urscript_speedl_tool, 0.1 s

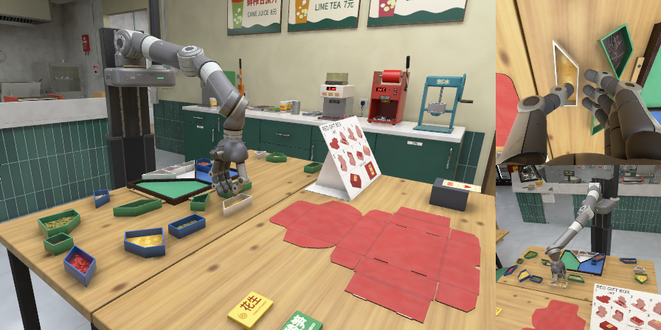R -52 378 1009, -4 100 3, -78 -5 62, 16, tips 0 -20 176, 30 19 178, 0 19 178, -30 19 179. Base. Camera 448, 1 28 96, 100 -2 0

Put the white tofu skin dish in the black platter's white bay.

speedl(in_tool([0.003, -0.005, 0.060, 0.00, 0.00, 0.00]), a=5)
rq_move(228)
set_thumb([0.000, 0.000, 0.000])
set_index([0.000, 0.000, 0.000])
set_middle([0.000, 0.000, 0.000])
set_ring([0.000, 0.000, 0.000])
set_base([0.000, 0.000, 0.00])
